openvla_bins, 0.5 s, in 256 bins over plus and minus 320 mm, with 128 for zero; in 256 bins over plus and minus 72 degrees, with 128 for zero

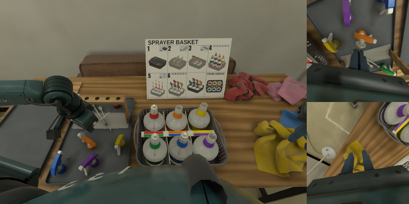R 377 99 367, 0 67 74, -77 -47 43, 24. L -233 96 526, 0 59 81, -87 -39 29, 3. Base. Head 15 48. Camera 1377, 0 -67 -74

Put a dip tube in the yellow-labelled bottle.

125 125 127 130 127 127 56 137 120 102 108 115 124 0 128 128 128 128 128
